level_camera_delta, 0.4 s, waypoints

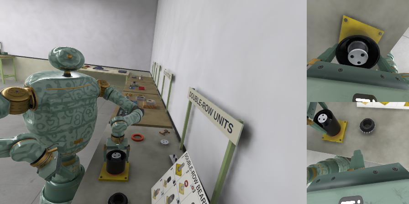R -270 510 514, 58 76 28, 43 0 -90, 0. L -134 579 737, 0 100 0, -98 0 -18, 108. Base. Camera 667, 4 29 96, 99 -13 0

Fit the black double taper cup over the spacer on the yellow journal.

R501500499500500500501 L500505501500500500502 B500500500
